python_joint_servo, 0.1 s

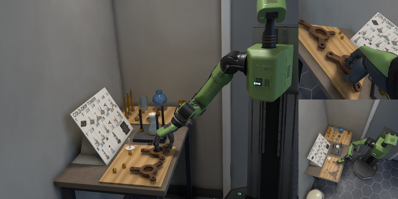R joints -6 38 125 -93 62, 426 -380 25, 8 -9 -99, 65 -75 12, 28, tips 15 25 124, 24 68 126, 6 68 126, -10 40 66. Torso joints 581. Base. Camera 1596 447 780, -75 -57 -32, -58 81 -8
arm.servo_j([-0.106, 0.663, 2.177, -1.620, 1.080])
arm.gripper.move(0.028)
arm.move_thumb(0.015, 0.025, 0.124)
arm.move_index(0.024, 0.068, 0.126)
arm.move_middle(0.006, 0.068, 0.126)
arm.move_ring(-0.010, 0.040, 0.066)
torso.move(0.581)
base.move(0.000, 0.000, 0.000)

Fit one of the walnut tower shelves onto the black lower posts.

arm.servo_j([-0.106, 0.661, 2.178, -1.620, 1.079])
arm.gripper.move(0.014)
arm.move_thumb(0.015, 0.034, 0.125)
arm.move_index(0.022, 0.063, 0.126)
arm.move_middle(0.004, 0.063, 0.127)
